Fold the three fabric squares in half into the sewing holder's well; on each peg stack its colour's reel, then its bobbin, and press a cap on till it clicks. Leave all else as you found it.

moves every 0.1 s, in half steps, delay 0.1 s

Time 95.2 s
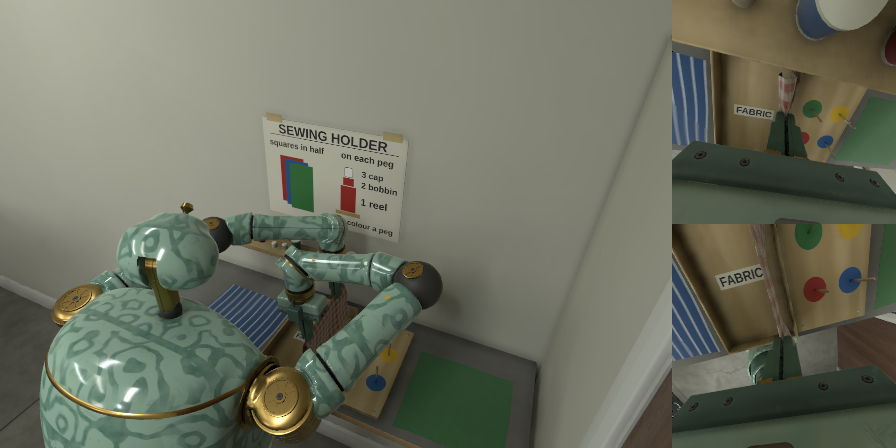C532 R482703439509599496590490457002e538632406 L502703476508600495589490456002e425646469

hold
hold
R497500495
hold
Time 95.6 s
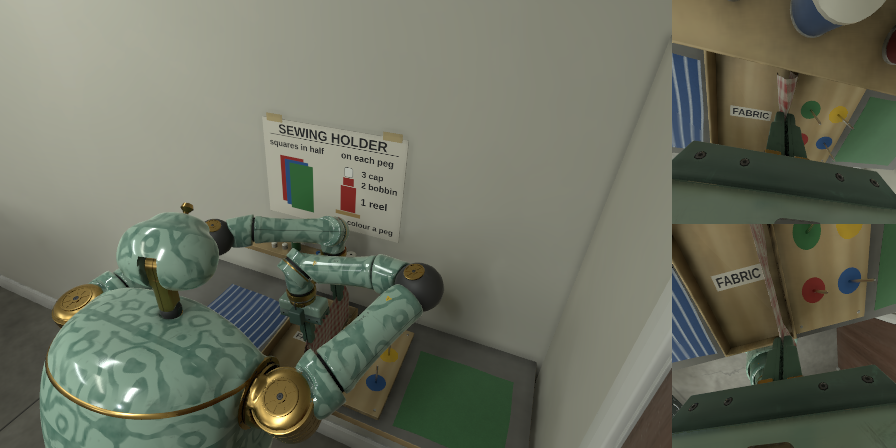C532 R483704439510599496590490457002e539632405 L503704475509599495589490456002e426647468

hold
hold
hold
hold
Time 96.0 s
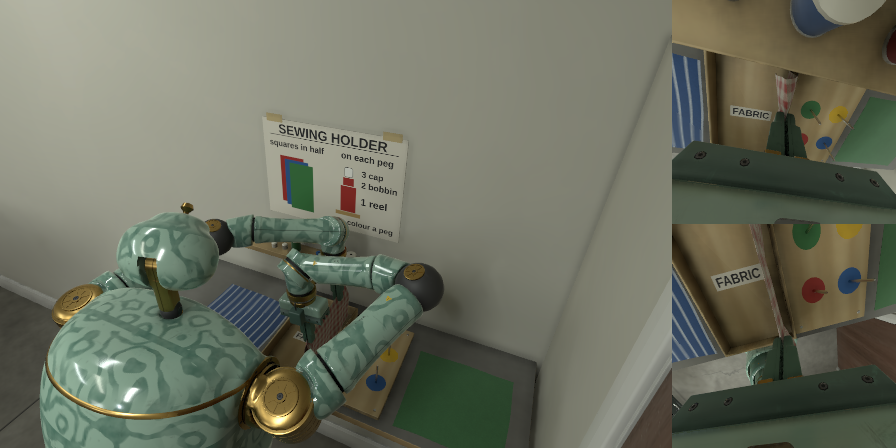C532 R483704439510599496590490457002e539632405 L503704475509599495589489456002e426647468

hold
hold
hold
hold
hold
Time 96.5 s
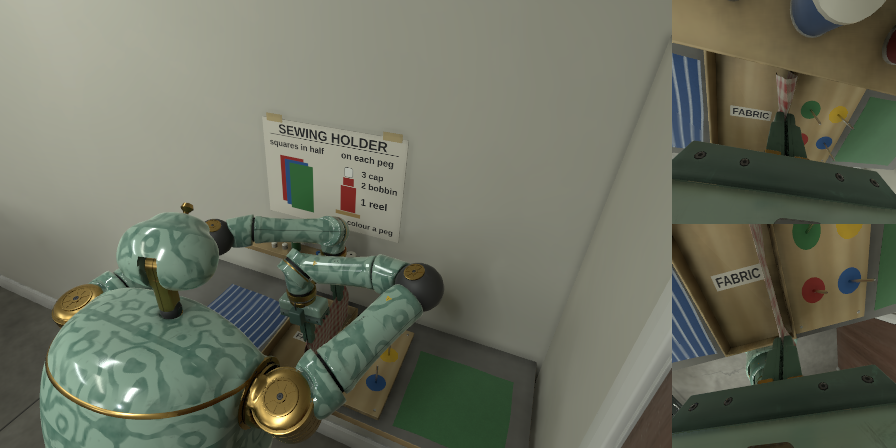C532 R483704439510599496590490457002e539632405 L503704475509599495589489456002e426647468

R499508496496500497500 L499508504500498498500
R499516496 L502516502501498496500
R499520496496500497500 L501518504501500494500
R499518496497500495500 L499518506499500494500
